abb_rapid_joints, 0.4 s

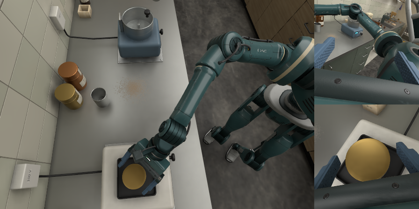R joints -63 140 44 63 -81 30 29, 724 -398 178, 75 -6 -65, -8 -100 0, 103. L joints 60 35 -7 114 -47 78 -12, 317 116 427, -23 -97 -7, -97 22 8, 110. Torso joints 402. Camera 697 -363 771, -33 -22 -92, -64 77 5
T_ROB_R: MoveAbsJ [-63.2,139.5,43.8,62.6,-80.8,30.1,29.3], vmax, fine, tool0;
T_ROB_R: g_MoveTo 102.9;
T_ROB_L: MoveAbsJ [59.8,35.2,-6.8,114.2,-47.1,78.3,-12.4], vmax, fine, tool0;
T_ROB_L: g_MoveTo 110.0;
Set_torso [401.9];

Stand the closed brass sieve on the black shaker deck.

T_ROB_R: MoveAbsJ [-57.3,136.4,44.5,68.1,-83.4,34.7,31.0], vmax, fine, tool0;
T_ROB_R: g_MoveTo 110.0;
T_ROB_L: MoveAbsJ [60.0,35.3,-6.8,114.1,-47.0,78.3,-12.3], vmax, fine, tool0;
